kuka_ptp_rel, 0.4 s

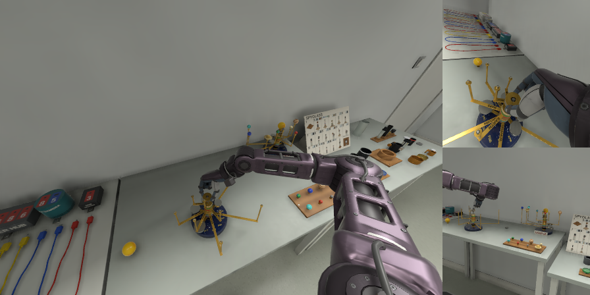R joints 67 61 -79 117 86 -45 19, 433 -104 169, -23 29 -93, 78 62 0, 16, tips 13 19 105, 12 56 105, 6 38 52, -9 36 47, -18 36 43. Torso joints 703. Base. Camera 130 -35 636, 72 -29 -63, -38 -93 0

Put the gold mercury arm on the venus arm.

PTP_REL {A1 -2.57, A2 -0.76, A3 -0.85, A4 -1.51, A5 -1.77, A6 2.29, A7 -1.13}
GRIP(0.9)
